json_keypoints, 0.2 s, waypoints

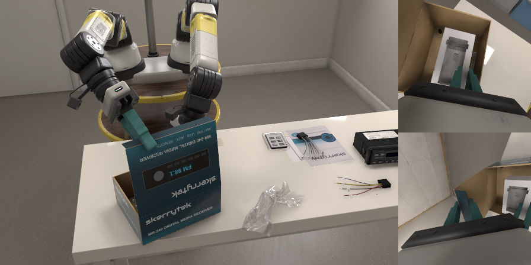R 951 -78 264, 60 47 -65, -63 -23 -74, 25. L 812 -19 81, 14 -39 -91, -94 -35 0, 16. Camera 1709 -83 781, -83 13 -54, 17 98 -2
{"right": {"points": [879.6, -134.7, 342.1, 965.5, -72.9, 281.1, 936.8, -83.2, 247.3]}, "left": {"points": [794.6, 27.5, 189.9, 794.9, -25.8, 80.8, 828.8, -13.2, 80.8]}}

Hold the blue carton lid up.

{"right": {"points": [879.4, -134.6, 341.8, 964.8, -73.0, 280.1, 936.8, -83.0, 247.3]}, "left": {"points": [793.2, 30.8, 164.9, 795.3, -21.9, 55.9, 826.1, -10.4, 55.9]}}
